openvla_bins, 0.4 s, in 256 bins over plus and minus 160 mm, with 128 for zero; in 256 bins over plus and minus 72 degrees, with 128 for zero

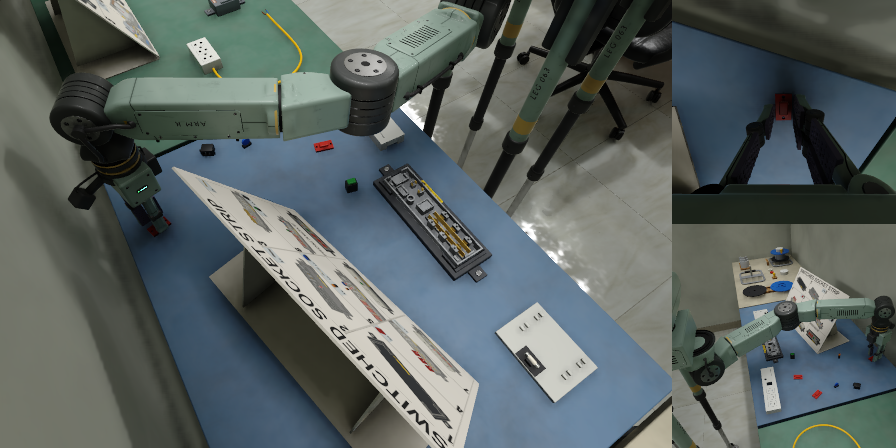R -326 -11 714, -4 55 84, -74 -58 35, 24. Base. Camera 632, -2 -51 -86

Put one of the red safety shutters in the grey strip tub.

128 130 131 128 129 127 0 128 128 128
